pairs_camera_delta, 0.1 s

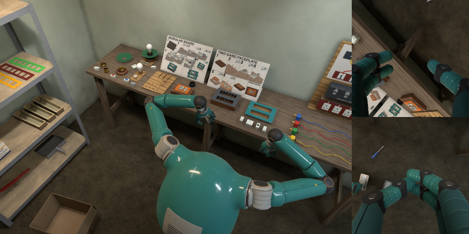R 520 208 1426, 14 50 86, 99 2 -17, 0, tips 0 -1 144, 12 3 145, -12 3 145. L 183 23 1532, 22 44 87, -92 39 4, 50, tips 0 34 145, 12 -33 146, -12 -33 147. Base. Camera 2171, 0 -68 -73

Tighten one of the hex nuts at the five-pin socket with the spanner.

R: position x=+0 y=+0 z=+0 grip=+1 thumb thumb_x=+0 thumb_y=+13 thumb_z=-7 index index_x=+0 index_y=-10 index_z=-5 middle middle_x=+0 middle_y=-10 middle_z=-5 | L: position x=+0 y=+0 z=+0 grip=-1 thumb thumb_x=+0 thumb_y=-1 thumb_z=+0 index index_x=+0 index_y=+0 index_z=+0 middle middle_x=+0 middle_y=+0 middle_z=+0 | base forward=+2 left=-28 turn_left=+0.0
